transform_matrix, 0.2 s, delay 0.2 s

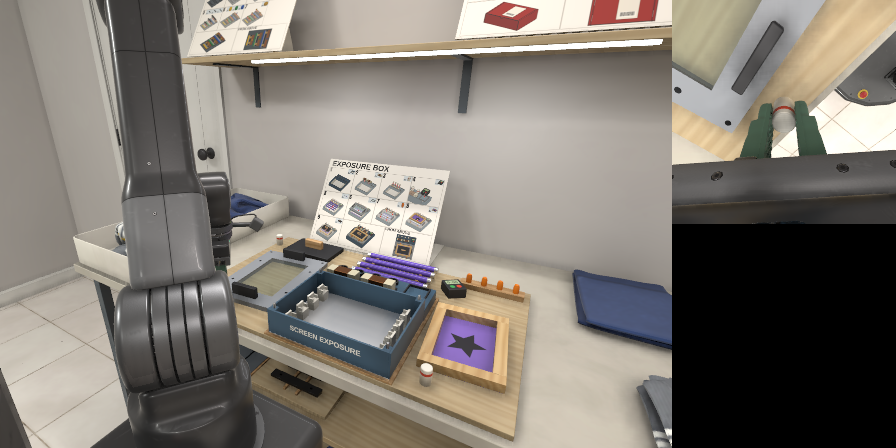R 348 255 871, 0 0 -100, -71 -71 0, 19. Base. Camera -158 -326 1286, 82 46 -34, 49 -87 0
matrix: 0.706 -0.708 -0.001 0.348 -0.708 -0.706 0.000 0.255 -0.001 0.001 -1.000 0.871; gripper: 0.019
base: 0.000 0.000 0.000

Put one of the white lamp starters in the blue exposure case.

matrix: 0.705 -0.709 -0.001 0.405 -0.709 -0.705 -0.002 0.205 0.001 0.002 -1.000 0.926; gripper: 0.011
base: 0.000 0.000 -0.001
